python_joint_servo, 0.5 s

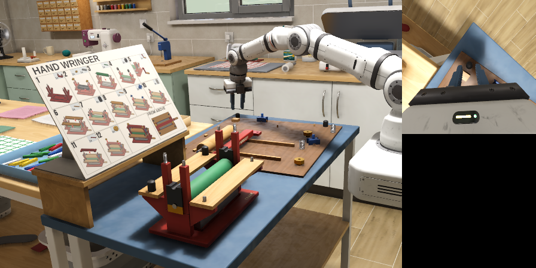R joints 22 69 40 -5 60 25, 791 -311 65, 15 -15 -98, -70 -72 0, 31. Torso joints 544. Base. Camera -148 1259 528, 56 -77 -30, -82 -57 -6
arm.servo_j([0.380, 1.199, 0.693, -0.094, 1.051, 0.432])
arm.gripper.move(0.031)
torso.move(0.544)
base.move(0.000, 0.000, 0.000)

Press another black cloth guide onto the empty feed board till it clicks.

arm.servo_j([0.377, 1.239, 0.680, -0.102, 1.032, 0.447])
